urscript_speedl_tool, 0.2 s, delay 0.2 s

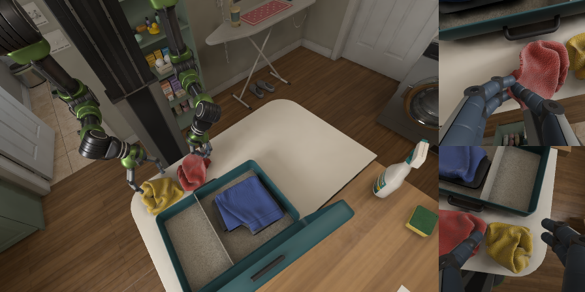R -358 684 360, 28 88 -38, -63 -13 -76, 90, tips 0 -54 146, 12 52 147, -12 53 147. L -172 758 512, 4 100 -6, -97 2 -25, 0, tips 0 7 145, 12 -3 146, -12 -3 147. Base. Camera 895, -11 81 58, 99 13 0

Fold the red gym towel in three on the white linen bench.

speedl(in_tool([0.000, 0.000, 0.000, 0.00, 0.00, 0.00]), a=5) # right
rq_move(73) # right
set_thumb([0.000, 0.000, 0.000]) # right
set_index([0.000, 0.000, 0.000]) # right
set_middle([0.000, 0.000, 0.000]) # right
speedl(in_tool([0.021, -0.030, -0.098, 0.03, 0.11, -0.56]), a=5) # left
rq_move(255) # left
set_thumb([0.000, 0.000, 0.000]) # left
set_index([0.000, 0.000, 0.000]) # left
set_middle([0.000, 0.000, 0.000]) # left
set_base([0.000, 0.000, 0.00])
